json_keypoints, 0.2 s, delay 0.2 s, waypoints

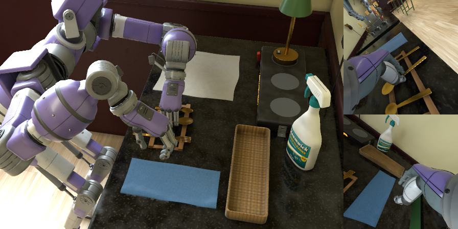R 498 -376 182, 0 0 -100, 100 2 0, 38, tips 15 21 124, 21 73 125, 4 73 125, -12 74 122. L 462 -109 19, 0 0 -100, -10 99 0, 3, tips 16 -37 125, 21 -55 126, 4 -53 125, -12 -50 122. Base. Camera 710 -1048 909, -18 73 -66, 97 24 0
{"right": {"points": [497.6, -376.1, 302.3, 469.1, -376.2, 182.2, 526.7, -375.1, 182.4], "thumb": [14.6, 20.5, 124.1], "index": [21.0, 73.2, 125.0], "middle": [4.1, 73.0, 124.9], "ring": [-12.4, 74.2, 121.7]}, "left": {"points": [462.1, -109.6, 138.9, 460.6, -97.8, 18.9, 462.8, -120.4, 18.8], "thumb": [15.7, -36.5, 124.6], "index": [21.1, -55.2, 126.3], "middle": [3.9, -53.4, 124.8], "ring": [-12.5, -49.8, 122.2]}, "base": [0.0, 0.0, 0.000]}

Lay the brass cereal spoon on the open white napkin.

{"right": {"points": [497.6, -376.1, 302.0, 469.3, -376.2, 182.0, 526.5, -375.1, 182.1], "thumb": [15.1, 19.8, 124.5], "index": [21.0, 73.2, 125.7], "middle": [4.1, 72.4, 124.2], "ring": [-12.4, 74.1, 121.7]}, "left": {"points": [460.7, -92.9, 186.1, 459.7, -83.5, 66.0, 461.7, -103.4, 66.1], "thumb": [16.3, -49.1, 120.4], "index": [20.2, -46.6, 123.0], "middle": [4.0, -52.4, 124.3], "ring": [-12.7, -47.9, 121.6]}, "base": [-0.6, -0.2, 0.000]}
